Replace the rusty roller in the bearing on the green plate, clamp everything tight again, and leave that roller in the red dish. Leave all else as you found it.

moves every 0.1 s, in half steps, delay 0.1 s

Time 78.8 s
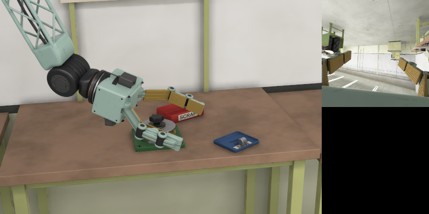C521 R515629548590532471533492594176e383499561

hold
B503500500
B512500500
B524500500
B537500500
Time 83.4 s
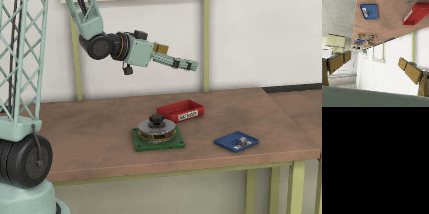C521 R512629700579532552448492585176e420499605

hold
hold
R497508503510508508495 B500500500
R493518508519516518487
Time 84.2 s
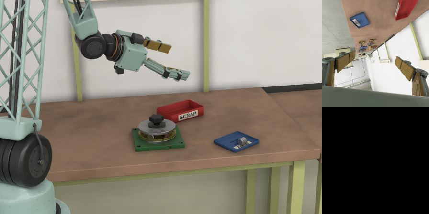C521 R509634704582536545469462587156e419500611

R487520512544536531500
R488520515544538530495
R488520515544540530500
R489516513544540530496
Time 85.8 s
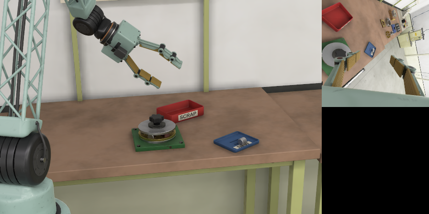C521 R500647714577563506558434452121e415507630

R492514510542548518500
R492514510540548517497
R490514509538550519500
R490514509538550519496
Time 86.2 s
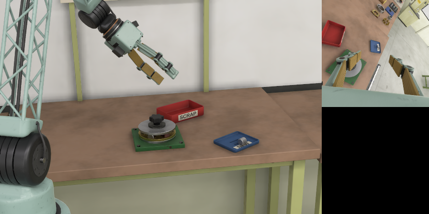C521 R498650715570572500540461417114e417508632

R492514510538552519500
R493514508536552518495
R492516510534552517500
R492516510534554517496
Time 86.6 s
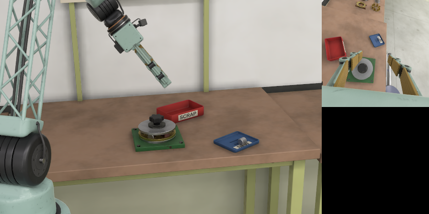C521 R496653718559581496507490401105e420509634

R491516507532554516500
R493518508532554518495
R492520510530556518500
R493518508530558518495
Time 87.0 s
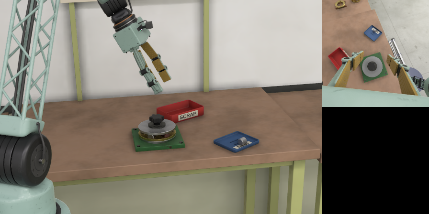C521 R494657720547588494466512407096e424510636

R492522510527558519500
R492522510525558518494
R492524510523558519500
R490526509523558519496
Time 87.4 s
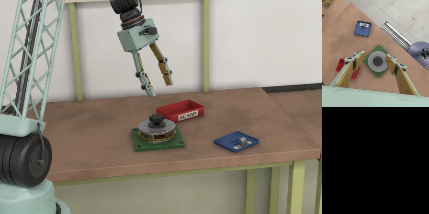C521 R493661722533594494428521434085e428512638

R493526508521560519500
R493530508518560520500
R492534510516560521500
R493536508514560520500
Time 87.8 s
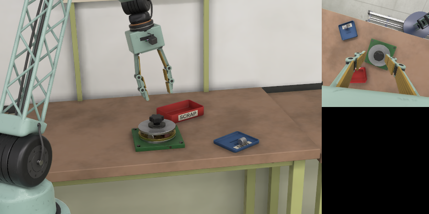C521 R491667723518598496405516475080e434514640

R493538508512558519500
R493540506510554519500
R494532504507542515500
R497524503505526510500
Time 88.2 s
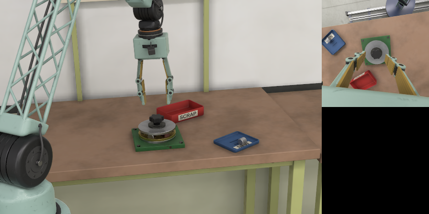C521 R489675725504600499401504517080e441518643

R497512501502512505500
hold
hold
hold
R501512503
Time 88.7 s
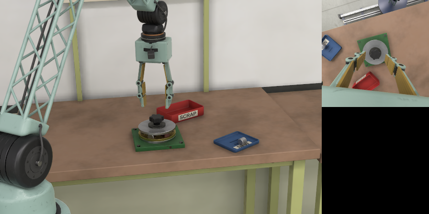C521 R489677725500600500403500525080e444519644

R502526507
R503542510
R501552509
R500554504500500500500
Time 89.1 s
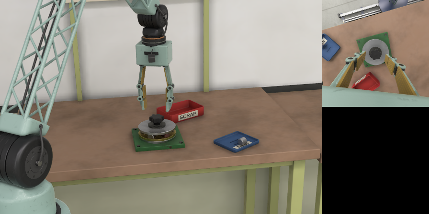C521 R489682726500600500403500525080e445522647

R499550502
R500532500
R500514500
hold
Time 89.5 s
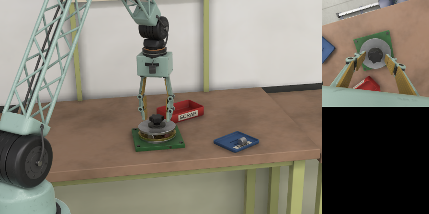C521 R489692727500600500403500525080e448526653

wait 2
R500500500500500500460
R500500500500500500460
R500500500500500500460
hold
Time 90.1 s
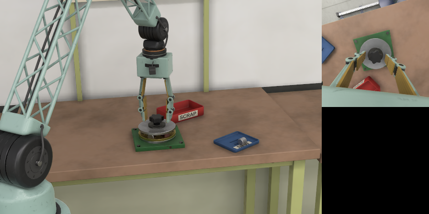C521 R489693727500600500403500525080e448526653

R500500500500500500460
R500500500500500500460
R500500500500500500490
R500500500500500500490
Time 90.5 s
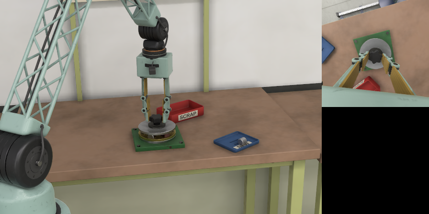C521 R489693727500600500403500525053e448526653

R500500500500500500490
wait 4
R500500500500484500500
R500500500500464500500
R500500500500440500500
R500500500500424500500
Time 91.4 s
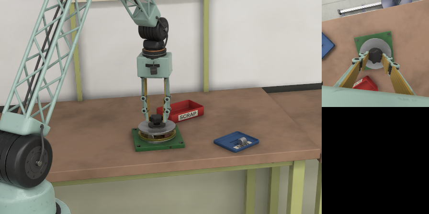C521 R489693727500600500401500514053e448526653

R500500500500418500500
R500500500500418500504
R500500500500416500500
R500500500500416500500
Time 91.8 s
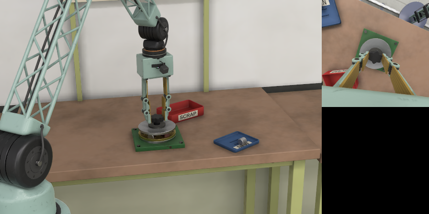C521 R489693727500600500409500458053e448526653

R500500500500416500500
R500500500500416500500
R500500500500414500500
R500500500500414500500
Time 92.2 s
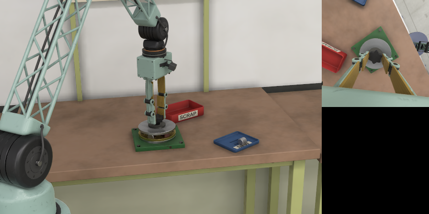C521 R489692727500600500451500413053e448526653

R500500500500416500500
R500500500500416500500
R500500500500414500500
R500500500500414500500
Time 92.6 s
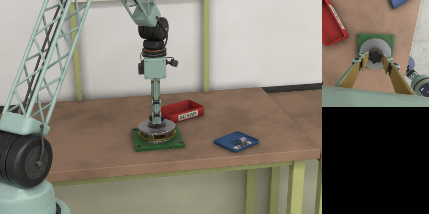C521 R489692727500600500504500400053e448526653

R500500500500416500500
R500500500500416500500
R500500500500416500500
R500500500500414500500
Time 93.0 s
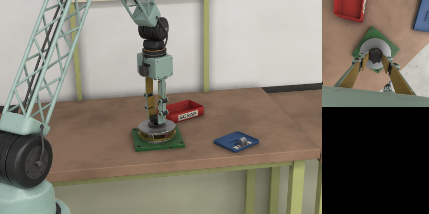C521 R489692727500600500568500426053e448526653

R500500500500416500500
R500500500500416500500
R500500500500416500500
R500500500500414500500
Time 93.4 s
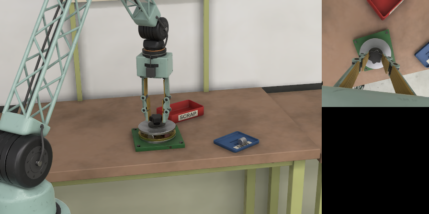C521 R489692727500600500598500480053e448526653

R500500500500414500500
R500500500500416500500
R500500500500418500500
R500500500500418500500
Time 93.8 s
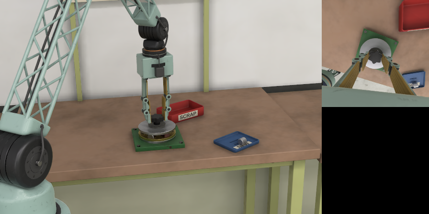C521 R489692727500600500591500541053e448526653

R500500500500418500500
R500500500500418500500
R500500500500420500500
R500500500500420500500
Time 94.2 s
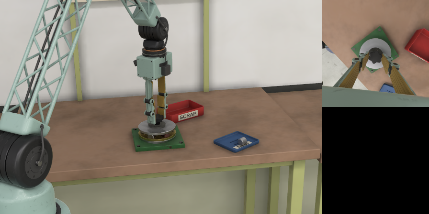C521 R489692727500600500552500586053e448526653

R500500500500430500512
R500500500500460500500
hold
hold
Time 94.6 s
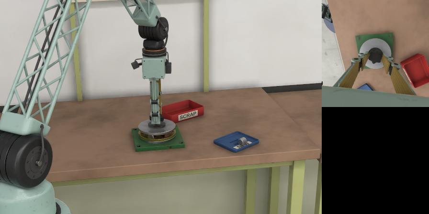C521 R489692727500600500507500600062e448526653

hold
hold
R500500500500534500500
R500500500500568500500
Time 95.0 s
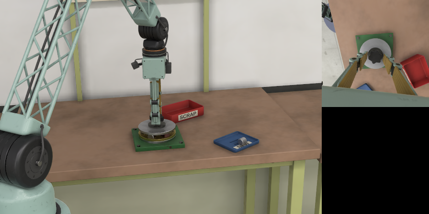C521 R489692727500600500509500600065e448526653

R500500500500582500500
R500500500500582500500
R500502500500582500500
R500502500500582500500
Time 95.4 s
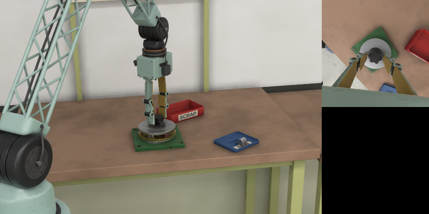C521 R489692727500600500564500577065e448526653

R500500500500582500500
R500500500500582500500
R500500500500582500500
R500500500500580500500
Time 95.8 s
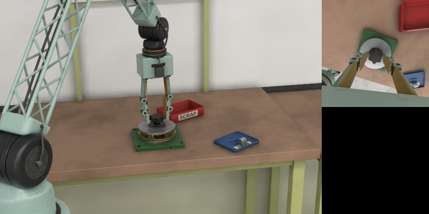C521 R489692727500600500596500527065e448526653

R500500500500582500500
R500500500500582500500
R500500500500584500500
R500500500500584500500
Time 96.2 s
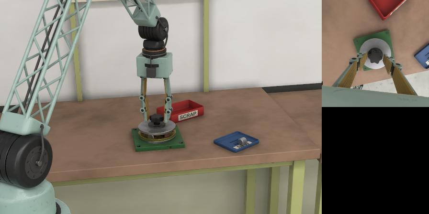C521 R489693727500600500595500467065e448526653

R500500500500584500500
R500500500500584500500
R500500500500584500500
R500500500500586500500
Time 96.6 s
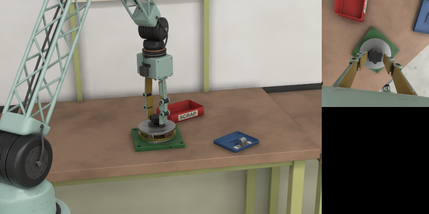C521 R489692727500600500558500418065e448526653

R500500500500586500500
R500500500500584500500
R500500500500584500500
R500500500500584500500
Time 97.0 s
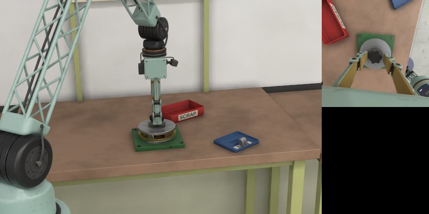C521 R489692727500600500499500400065e448526653

R500500500500584500500
R500500500500584500500
R500500500500584500500
R500500500500586500500
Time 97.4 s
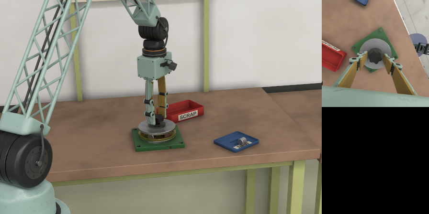C521 R489693727500600500441500420065e448526653

R500500500500586500500
R500500500500584500500
R500500500500584500500
R500500500500584500500
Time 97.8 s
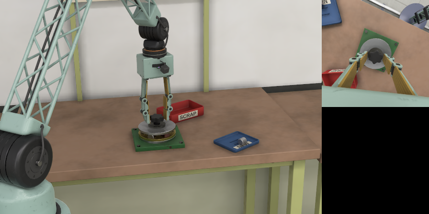C521 R490692727500600500405500470065e448526653

R500500500500582500500
R500500500500568500500
R500500500500538500500
hold
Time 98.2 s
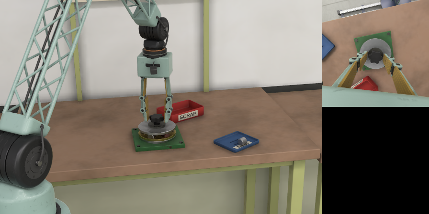C521 R489692727500600500403500523065e448526653

R500500500
R500498500500500500483
R500500500
hold
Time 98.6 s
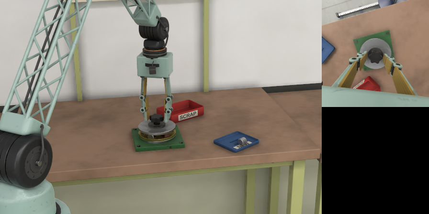C521 R490692727500600500403500525065e448526653

hold
hold
hold
R500500500500486500494
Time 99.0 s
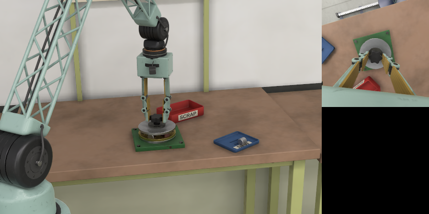C521 R489693727500600500403500525054e448526653

R500500500500456500500
R500500500500430500500
R501500498500418500500
R501500498500416500500
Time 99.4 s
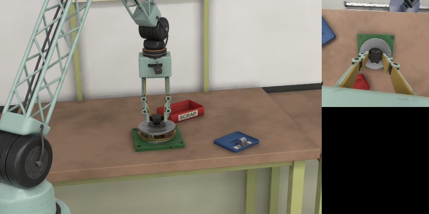C521 R489692727500600500401500489054e448526653

R501500498500416500500
R501500498500414500500
R501500498500414500500
R501500498500416500500
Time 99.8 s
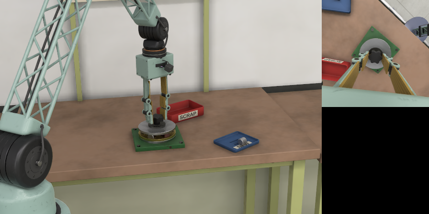C521 R489692727500600500426500433054e448526653

R501500498500416500500
R503500499500416500500
R503500499500416500500
R502500501500414500500
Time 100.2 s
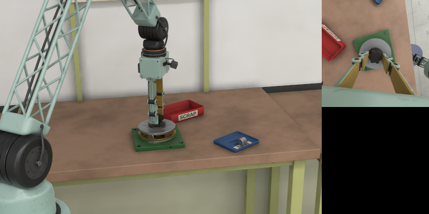C521 R489692727500600500479500402054e448526653

R502500501500414500500
R502500501500416500500
R503500499500416500500
R502500501500416500500
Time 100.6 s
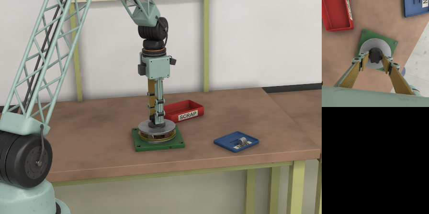C521 R489692727500600500540500408054e448526653

R502500501500414500500
R502500501500414500500
R502500501500416500500
R502500501500416500500
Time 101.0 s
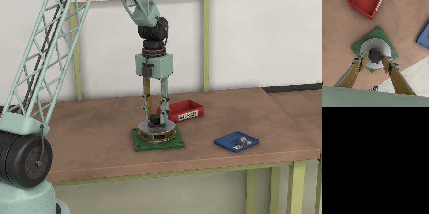C521 R489692727500600500582500443054e448526653

R502500501500416500500
R502500501500416500500
R502500501500418500500
R502500501500418500500
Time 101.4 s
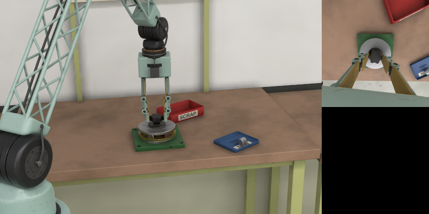C521 R489692727500600500600500509054e448526653

R502500501500418500500
R502500501500418500500
R502500501500420500500
R500500500500420500500
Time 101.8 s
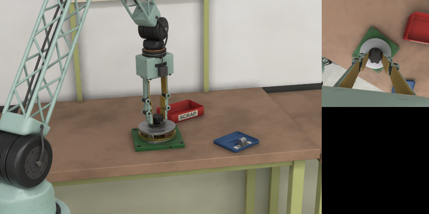C521 R489692727500600500581500558054e448526652

R500500500500418500500
R500500500500418500500
R500500500500418500511
R500500500500440500500
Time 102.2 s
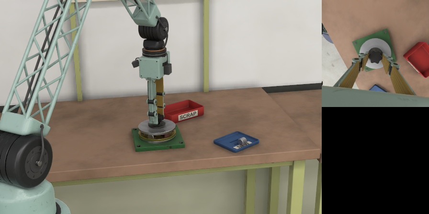C521 R489692727500600500527500596054e448526652

R500500500500472500500
hold
hold
hold
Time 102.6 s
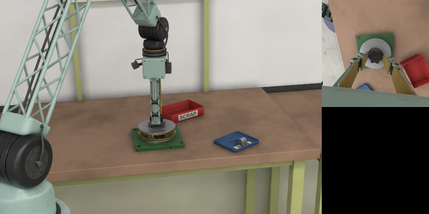C521 R489692727500600500507500600065e448526652

hold
hold
R500500500500534500500
R500500500500566500500
R500500500500582500500
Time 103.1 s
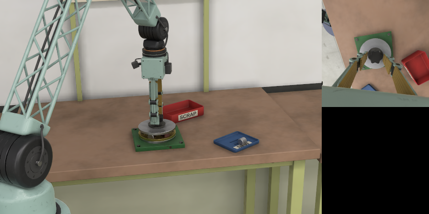C521 R489692727500600500523500597065e448526652

R500500500500582500500
R500500500500582500500
R500500500500582500500
R500500500500582500500
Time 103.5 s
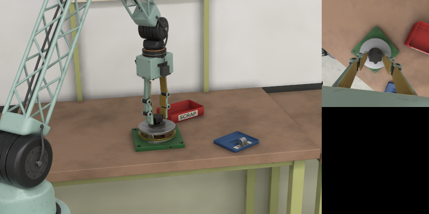C521 R489692727500600500575500567065e448526652

R500500500500582500500
R500500500500582500500
R500500500500580500500
R500500500499580502500
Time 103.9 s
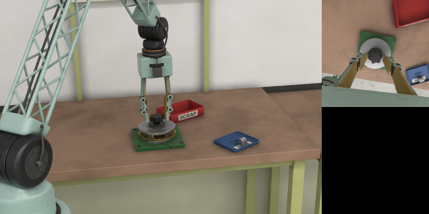C521 R489692727500600500599499512065e448526652

R500500500499582502500
R502500501500584500500
R500500500500586500500
R500500500500586500500
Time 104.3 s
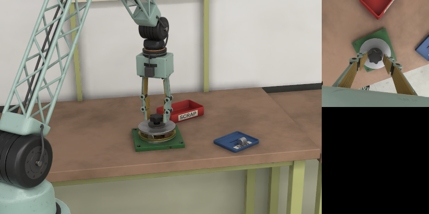C521 R490692727500600500588500453065e448526653

R500500500500584500500
R500500500500584500500
R500500500500584500500
R500500500500584500500
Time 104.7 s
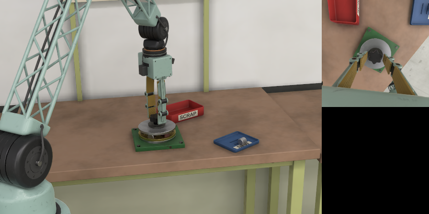C521 R490692727500600500544500410065e448526653

R500500500500584500500
R500500500500584500500
R500500500500586500500
R500500500500584500500
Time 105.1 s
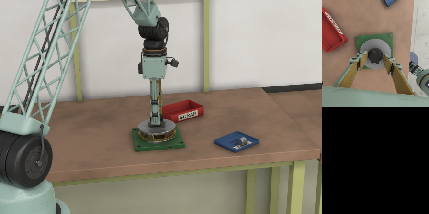C521 R490692727500600500483500401065e448526653

R500500500500584500500
R500500500500584500500
R500500500500586500500
R500500500500586500500
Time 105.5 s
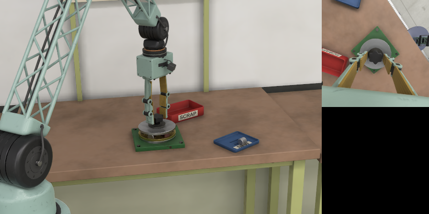C521 R490692727500600500429500430065e448526653

R500500500500584500500
R500500500500584500500
R500500500500584500500
R500500500500582500500
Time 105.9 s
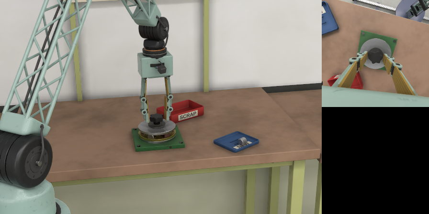C521 R490692727500600500401500486065e448526653

R500500500500568500500
R498500499500538500500
hold
R500500500
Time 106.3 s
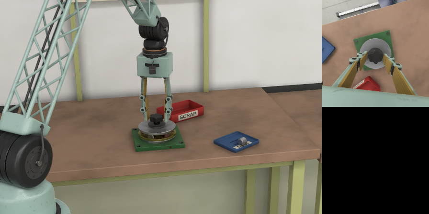C521 R489692727500600500403500525065e448526653

R500500500500498500484
hold
R500500500
hold
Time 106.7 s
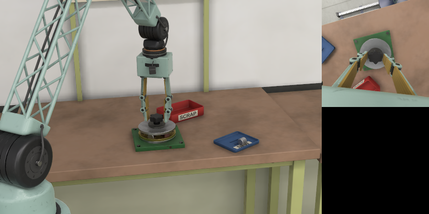C521 R489692727500600500403500524059e448526653

hold
hold
R500500500500488500494
R502500501500458500500
R502500501500430500500
